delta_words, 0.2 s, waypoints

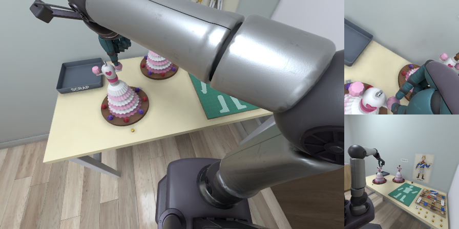R -181 299 388, -10 100 -2, -17 0 99, 0, tips 15 35 124, 16 57 126, 6 43 74, -10 40 66, -21 39 59. Base. Camera 546, 0 86 52, 100 0 0

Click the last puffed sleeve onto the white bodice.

R down 2 away 1 open 1t500503500i500498500m500500501r500500500l500500500 B500500500
